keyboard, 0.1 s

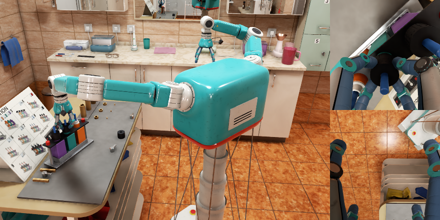R 242 549 1707, 0 100 0, -77 0 -64, 126, tips 0 -73 123, 72 0 123, 0 72 123, -72 0 123. L -463 700 1174, 0 100 -1, -41 -1 -91, 33, tips 0 23 123, 23 0 122, 0 -23 123, -23 0 123. Base. Camera 868, 0 47 88, 100 0 0

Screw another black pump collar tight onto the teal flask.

L> e12 x15 thumb 0 -2 -1 index -2 0 -1 middle 0 2 -1 ring 3 0 -1
